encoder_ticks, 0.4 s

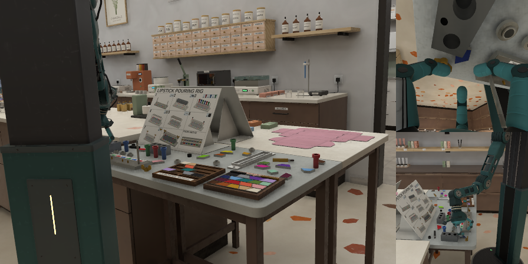R joints -13 25 69 28 -74 151, 484 171 40, -30 8 -95, -68 -71 15, 42, tips 0 -29 137, 25 15 136, -25 15 137. Torso joints 811. Base. Camera -947 -469 362, 97 13 -18, 13 -99 -5
1895,2327,2831,2370,1207,3763,42,0,-29,137,25,15,136,-25,15,137,811,0,0,2048

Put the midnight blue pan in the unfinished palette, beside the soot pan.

1895,2329,2776,2379,1255,3735,43,0,-30,136,25,15,137,-26,14,136,811,0,0,2048
